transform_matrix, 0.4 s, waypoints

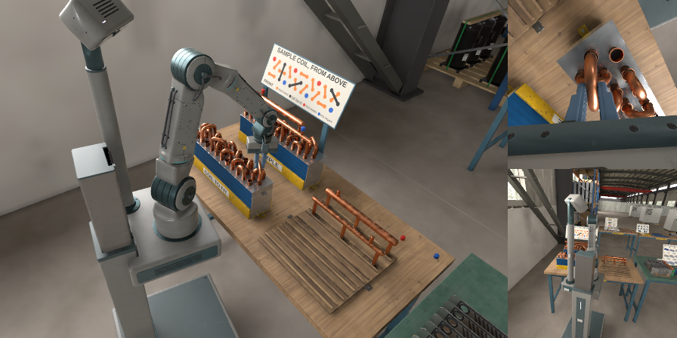R 421 93 209, -1 1 -100, -95 32 1, 14. Base. Camera -142 -850 1097, 38 67 -64, 89 -45 6
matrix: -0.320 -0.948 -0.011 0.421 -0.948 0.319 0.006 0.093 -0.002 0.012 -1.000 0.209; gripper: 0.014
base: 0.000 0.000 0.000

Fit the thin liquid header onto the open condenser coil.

matrix: -0.320 -0.947 -0.014 0.422 -0.947 0.320 0.001 0.093 0.004 0.014 -1.000 0.209; gripper: 0.025
